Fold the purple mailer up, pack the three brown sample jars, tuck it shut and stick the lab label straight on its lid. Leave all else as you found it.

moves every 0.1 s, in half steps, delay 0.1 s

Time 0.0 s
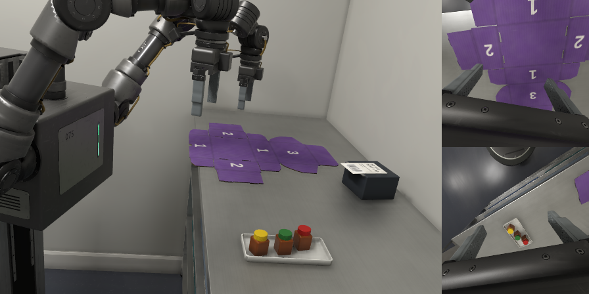C521 R497569478500600500524500597110e433520468 L528595597500600500524500597110e469530617

hold
R500496500 L500496500
R500484500e500486500 L500484500e500486500
R500470500e502468498 L500468500e500468500
R498454498e500454498 L500454500e500454500
R498444498e495452512 L498444498e498448494
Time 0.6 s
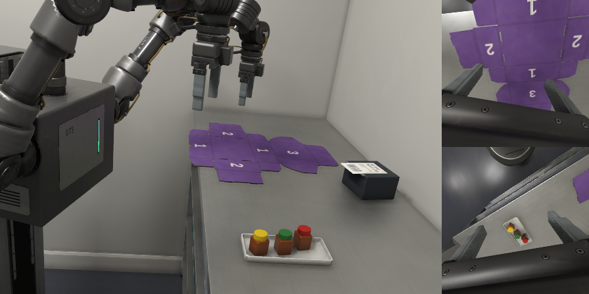C521 R497565478500600500524500597110e433517469 L528591597500600500524500597110e469527617

R500442500e495454514 L498444498e498450494
R500446500e497454510 L500446500e498450494
R500452500e500454502 L500452500e500454500
R500456500e500454498 L500456500e500454502
R500454500e500454500 L500456500e500456502
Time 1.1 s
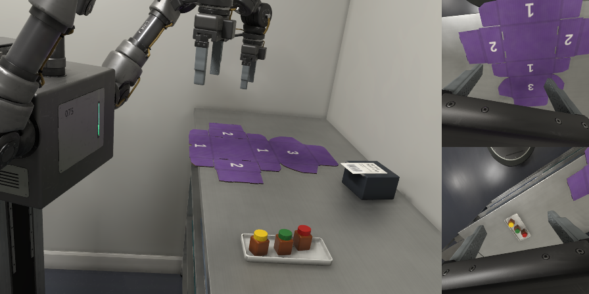C521 R497552478500600500524500597110e432506471 L528578597500600500524500597110e468515616

R500454500e500454500 L500454500e500454500
R500454500e502454498 L500454500e500454502
R500456500e502454496 L500456500e500454502
R500460500e504452492 L500460500e502456504
R500470500e507458482 L500470498e503464510
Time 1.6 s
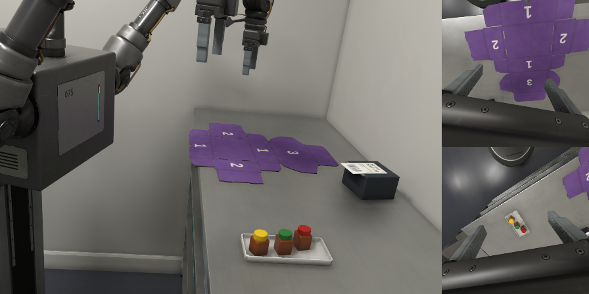C521 R497540478500600500524500597110e432494470 L528567597500600500524500597110e468504616

hold
R500496498 L500496500
hold
hold
hold
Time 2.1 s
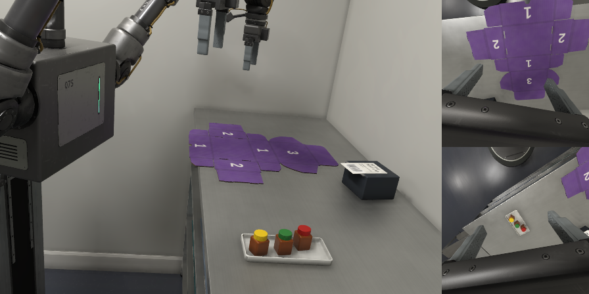C521 R497538478500600500524500597110e433489468 L528564597500600500524500597110e469499617

hold
hold
L504502496496506500500
L509510491488514499500
L517516487478524495500e500520534
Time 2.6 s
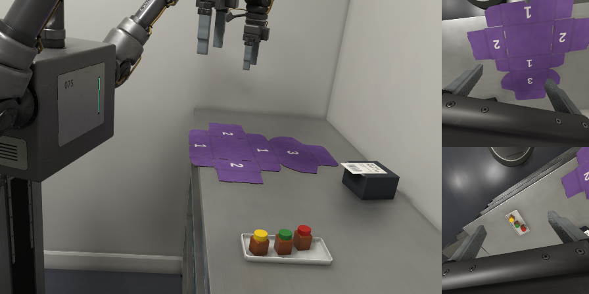C521 R497538478500600500524500597110e433489468 L529565596500600498526502596110e469499617

L523522483468534494500e497528548
L527522476459544490500e498536558
L528522472451552485500e496548570
L528516468445558477500e493560579
L522510467440564470500e489570585
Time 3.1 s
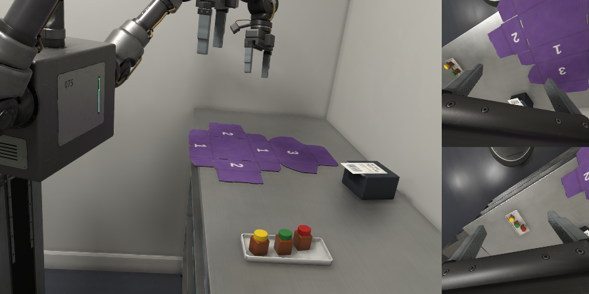C521 R497538478500600500524500597110e433489468 L535570591502594467558526577110e469507629

L516500469435566460500e487580587
L511490475433566452500e483590587
L503480486432564442500e481600585
L494474496432562434500e479606579
L484472507434556428500e474608572
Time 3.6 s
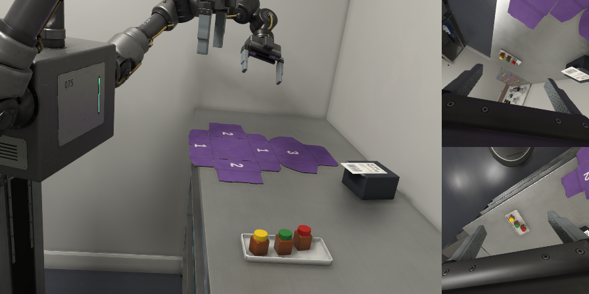C521 R497538478500600500524500597110e433489468 L538568585500563422596522518110e466526649

L475474518437548426500e472612564
L470476528443538423500e471610554
L464480534447530425500e473604544
L462486538454524429500e470592534
L464492536460518436500e476584526
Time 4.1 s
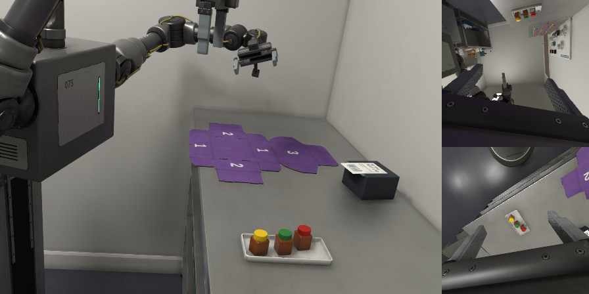C521 R497538478500600500524500597110e433489468 L531563591494520402590459486110e460551663

L468496532467512446500e481570519
L472500528473508456500
L477502521482506467500
L485502513489502479500
hold
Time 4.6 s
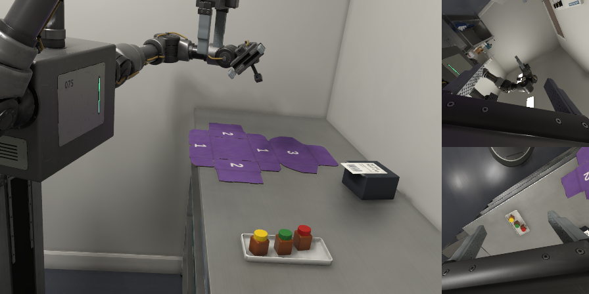C521 R497538478500600500524500597110e433489468 L525562598489500401566425493110e455567667

L496500500498500498500
hold
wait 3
L500500500
L502500504498498500500
L504498508496496498500
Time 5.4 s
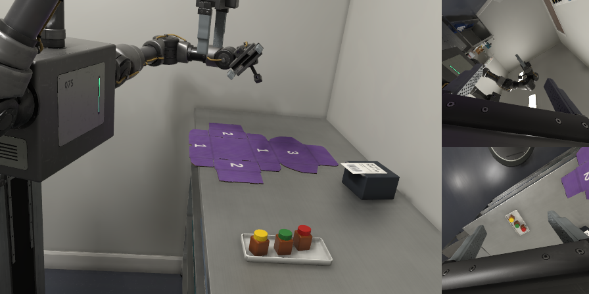C521 R497538478500600500524500597110e433489468 L524563599489498401564423494110e454569668

L507500512494494496500
L509500515494494496500
L511502517494492496500
L513502517492492496500
Re502500500 L513502517490490497500e494532502
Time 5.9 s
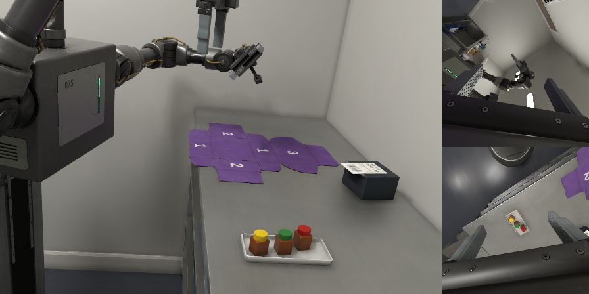C521 R497538478500600500524500597110e433489468 L526563602494494400562422501110e453572668

L517502519488490495500
L519504519488490495500
L523508517486490495500
L527510512486490497500
L530508506484490495500
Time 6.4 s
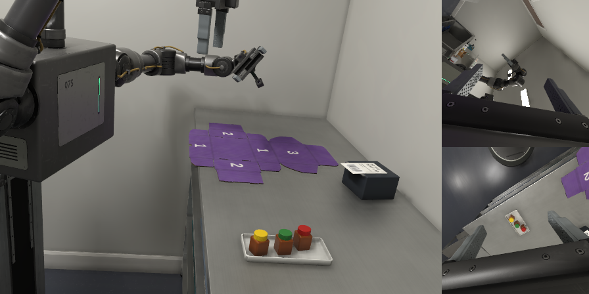C521 R497538478500600500524500597110e433489468 L531565607503482402558420517110e453583668

L532508500484492495500
L534510494484494493500
L539508486486494493500
L543506475486494495500
L546502463486498495500
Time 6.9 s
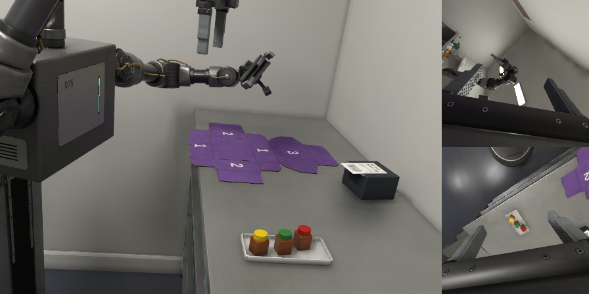C521 R497538478500600500524500597110e433489468 L539566606507470405553420529110e458592664

L547498451486500495500
L548494437488502493500
L549500417492504496500
L549510387498508498500
L545522353504512502500
